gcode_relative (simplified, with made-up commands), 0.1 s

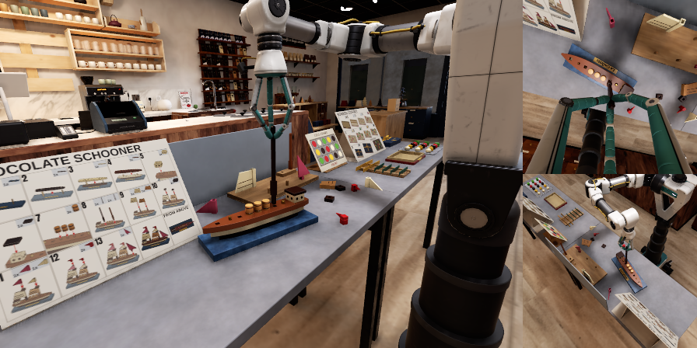R 444 11 277, 0 -1 -100, -24 -97 1, 5, tips 0 -6 198, 9 6 199, -8 5 199. Base. Camera -13 535 386, 66 -69 -30, -73 -68 -3

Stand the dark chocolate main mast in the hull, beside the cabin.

G91 G1 X0.0 Y0.0 Z0.0 A0.0 B0.0 C0.0 S0.0
